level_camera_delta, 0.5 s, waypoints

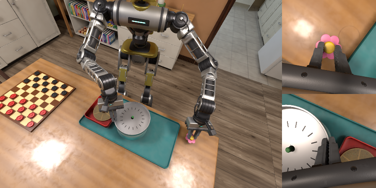R -86 606 274, 11 92 -37, -98 4 -21, 3. L 332 672 215, -1 93 -36, -100 0 3, 23. Base. Camera 724, 7 81 58, 100 -8 0

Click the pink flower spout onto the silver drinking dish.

R500492500500500500523 L455430511500507500477
